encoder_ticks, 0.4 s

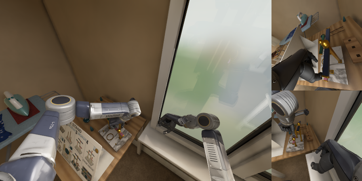R joints 49 23 -47 104 53 -87 0, 453 -123 998, -19 45 -87, 92 38 0, 20, tips 15 22 124, 15 71 125, 6 43 74, -10 40 66, -22 39 60. L joints 16 77 -107 78 62 -103 148, 491 153 930, -1 -1 -100, -13 -99 1, 25, tips 15 -20 125, 15 -75 125, 6 -44 74, -10 -40 66, -22 -39 60. Torso joints 672. Base. Head 4 39. Camera 119 6 1544, 77 6 -63, 7 -100 0
2609,2312,1513,3233,2649,1063,2053,20,15,22,124,15,71,125,6,43,74,-10,40,66,-22,39,60,2234,2929,835,2930,2755,881,3733,25,15,-20,125,15,-75,125,6,-44,74,-10,-40,66,-22,-39,60,672,0,0,2048,2097,2495

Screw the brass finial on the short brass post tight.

2517,2264,1530,3072,2759,1222,2044,20,15,22,124,15,71,125,6,43,74,-10,40,66,-21,39,59,2238,2908,854,2887,2785,889,3794,20,15,-21,124,15,-72,125,6,-44,75,-10,-41,66,-20,-39,59,671,0,0,2048,2097,2495
